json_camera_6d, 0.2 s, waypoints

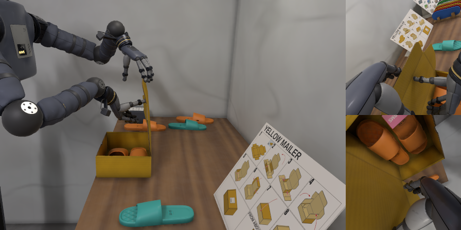R -133 -14 1163, 89 1 46, -35 67 65, 96, tips 14 -13 123, 21 104 125, 4 106 126, -12 107 122, -28 104 102. L -150 -144 1149, 3 97 22, -81 -10 57, 96, tips 15 12 123, 20 -106 124, 4 -106 125, -12 -106 122, -27 -101 104. Base. Camera 529, 4 -96 -28
{"right": {"position": [-0.133, -0.014, 1.163], "rotation": [0.305, 0.740, -0.600, -0.347, 0.673, 0.653], "gripper": 0.096, "thumb": [0.014, -0.013, 0.123], "index": [0.021, 0.104, 0.125], "middle": [0.004, 0.106, 0.126], "ring": [-0.012, 0.107, 0.122], "little": [-0.028, 0.104, 0.102]}, "left": {"position": [-0.150, -0.144, 1.149], "rotation": [-0.581, 0.203, -0.789, -0.814, -0.103, 0.572], "gripper": 0.096, "thumb": [0.015, 0.012, 0.123], "index": [0.020, -0.106, 0.124], "middle": [0.004, -0.106, 0.125], "ring": [-0.012, -0.106, 0.122], "little": [-0.027, -0.101, 0.104]}, "base": [0.000, 0.000, 0.000]}

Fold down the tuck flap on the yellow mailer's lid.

{"right": {"position": [-0.132, -0.010, 1.163], "rotation": [0.304, 0.740, -0.600, -0.348, 0.672, 0.653], "gripper": 0.096, "thumb": [0.015, -0.012, 0.123], "index": [0.021, 0.106, 0.125], "middle": [0.004, 0.106, 0.125], "ring": [-0.012, 0.106, 0.122], "little": [-0.028, 0.104, 0.102]}, "left": {"position": [-0.174, -0.130, 1.150], "rotation": [-0.583, 0.200, -0.787, -0.812, -0.111, 0.573], "gripper": 0.096, "thumb": [0.016, 0.012, 0.124], "index": [0.021, -0.106, 0.124], "middle": [0.004, -0.106, 0.125], "ring": [-0.012, -0.106, 0.122], "little": [-0.027, -0.104, 0.102]}, "base": [0.000, 0.000, 0.000]}
